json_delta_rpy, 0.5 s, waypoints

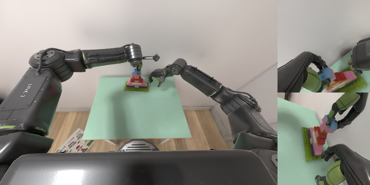R 524 -125 841, 0 -2 -100, 71 70 -1, 50, tips 15 14 124, 24 80 125, 6 79 125, -10 41 66, -21 39 60. L 568 -9 918, 3 1 -100, -100 7 -3, 26, tips 15 -26 124, 24 -67 125, 6 -67 124, -10 -43 56, -22 -41 51. Base. Head -1 55. Camera 94 -2 1344, 57 -1 -82, -2 -100 0

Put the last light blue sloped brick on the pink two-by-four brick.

{"right": {"position": {"x": -0.1, "y": 0.1, "z": 0.1}, "rotation": {"roll": 0.1, "pitch": 0.0, "yaw": 0.0}, "thumb": {"thumb_x": 0.0, "thumb_y": 0.1, "thumb_z": 0.0}, "index": {"index_x": 0.1, "index_y": 0.8, "index_z": -0.1}, "middle": {"middle_x": 0.0, "middle_y": 1.0, "middle_z": 0.1}, "ring": {"ring_x": 0.0, "ring_y": 0.0, "ring_z": -0.1}, "little": {"little_x": 0.3, "little_y": 0.0, "little_z": 0.0}}, "left": {"position": {"x": 1.2, "y": 0.1, "z": -1.1}, "rotation": {"roll": -0.1, "pitch": -0.2, "yaw": 0.0}, "grip": 0.11, "thumb": {"thumb_x": 1.9, "thumb_y": -25.8, "thumb_z": -8.0}, "index": {"index_x": -2.0, "index_y": 11.3, "index_z": -2.6}, "middle": {"middle_x": 0.0, "middle_y": 10.3, "middle_z": -3.3}, "ring": {"ring_x": -0.2, "ring_y": -0.3, "ring_z": -0.2}, "little": {"little_x": 0.7, "little_y": 0.8, "little_z": 0.8}}, "head": {"pan": -0.1, "tilt": -0.1}}
